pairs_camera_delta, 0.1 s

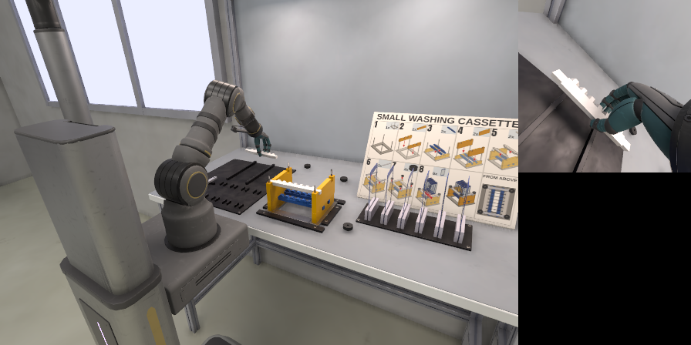R 16 -87 1281, 8 92 39, 62 -36 70, 20, tips 14 24 105, 18 57 105, 4 56 105. Base. Camera 502, -8 -91 -40

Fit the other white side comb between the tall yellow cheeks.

position x=+13 y=+2 z=-34 rotation rx=+1.5 ry=+16.2 rz=+7.0 grip=-15 thumb thumb_x=+0 thumb_y=+19 thumb_z=-6 index index_x=+0 index_y=-10 index_z=-3 middle middle_x=+0 middle_y=-10 middle_z=-3 | base forward=+0 left=+0 turn_left=+0.0
